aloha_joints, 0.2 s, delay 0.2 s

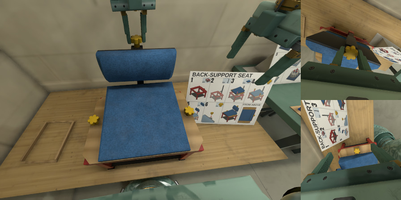R joints 141 63 -97 117 -111 134 -84, 392 -293 410, 2 1 -100, -100 -1 -2, 110. L joints 136 -1 -108 54 -92 119 -161, 542 -2 435, 0 0 -100, 14 -99 0, 37. Torso joints 260. Base. Camera 175 -8 568, 62 -7 -78, -11 -99 0
[2.379, -0.023, -1.894, 0.946, -1.602, 2.085, -2.804, 0.34, 2.459, 1.108, -1.699, 2.040, -1.936, 2.340, -1.461, 1.00, 0.260, 0.000, 0.000, 0.000]

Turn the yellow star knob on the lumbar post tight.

[2.379, -0.023, -1.894, 0.943, -1.602, 2.086, -2.806, 0.47, 2.458, 1.108, -1.699, 2.040, -1.936, 2.340, -1.461, 1.00, 0.260, 0.000, 0.000, 0.000]
